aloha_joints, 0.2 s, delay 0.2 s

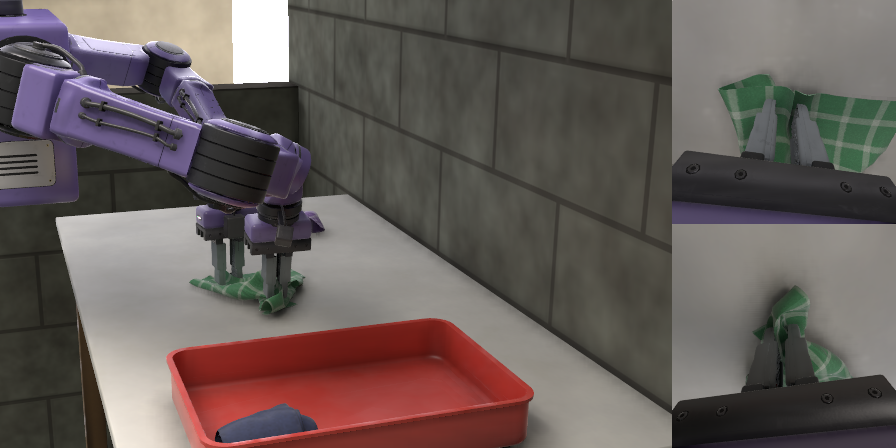R joints 73 46 85 113 -79 -85 3, 423 -108 33, -1 15 -99, -100 0 1, 11. L joints 82 27 72 110 -80 -86 29, 381 35 14, 0 0 -100, 99 12 0, 20. Torso joints 762. Base. Camera 26 -1511 550, 32 91 -27, 94 -33 1
[1.423, 0.465, 1.260, 1.926, -1.396, -1.508, 0.512, 0.21, 1.282, 0.801, 1.480, 1.970, -1.383, -1.477, 0.049, 0.11, 0.762, 0.000, 0.000, 0.000]

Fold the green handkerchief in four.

[1.420, 0.465, 1.258, 1.920, -1.400, -1.504, 0.507, 0.08, 1.283, 0.800, 1.480, 1.968, -1.382, -1.477, 0.048, 0.08, 0.762, 0.000, 0.000, 0.000]
